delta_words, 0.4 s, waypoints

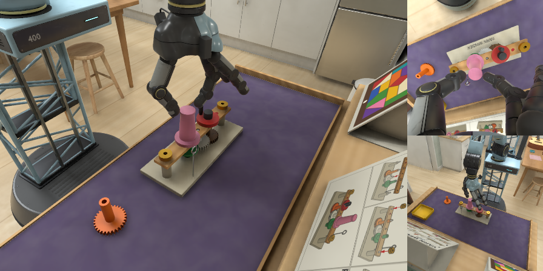R -21 301 449, 0 100 0, 84 0 55, 35, tips 0 -31 175, 30 122 159, 0 27 177, -30 122 159. Camera 1277, 3 65 76, 100 -4 0

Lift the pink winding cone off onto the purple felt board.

R down 21 tipaway 0 open 6t500499501i500502498m500504502r500502498
